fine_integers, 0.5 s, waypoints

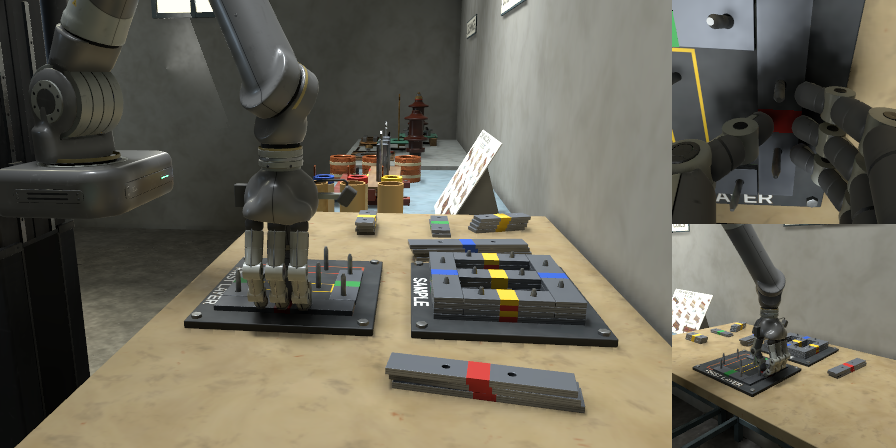R 456 -190 42, 0 0 -100, 1 -100 0, 15, tips 0 -21 176, 30 17 178, 0 17 178, -30 17 178. Base. Camera 633 -977 334, -13 96 -24, 99 13 -1
45554,-19009,4160,-31388,-149,28,1534,0,-2125,17623,3034,1744,17821,0,1739,17823,-3034,1738,17824,0,0,0

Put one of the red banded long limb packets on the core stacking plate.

45579,-18970,5448,-31381,-154,18,2233,0,-2432,17559,3034,2178,17802,0,2177,17794,-3034,2141,17825,4,0,-2
